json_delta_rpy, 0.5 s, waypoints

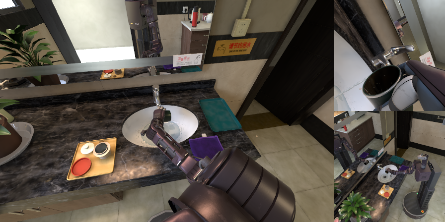R 503 -395 45, 19 -56 -81, 70 -49 51, 66, tips 12 1 105, 17 79 105, 3 79 105, -10 78 102, -24 77 91. Base. Head -44 46. Camera 108 -59 638, 49 -48 -72, -70 -71 0

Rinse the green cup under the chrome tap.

{"arm": {"position": {"x": 15.9, "y": -4.9, "z": -23.8}, "rotation": {"roll": 42.5, "pitch": -32.1, "yaw": -33.0}, "grip": 0.63, "thumb": {"thumb_x": -1.1, "thumb_y": 29.2, "thumb_z": -0.9}, "index": {"index_x": 0.1, "index_y": -16.5, "index_z": 0.2}, "middle": {"middle_x": 0.1, "middle_y": -9.1, "middle_z": -1.2}, "ring": {"ring_x": 0.6, "ring_y": -7.0, "ring_z": 0.0}}, "base": {"forward": 0.1, "left": 0.0, "turn_left": 0.0}, "head": {"pan": 0.1, "tilt": 0.0}}
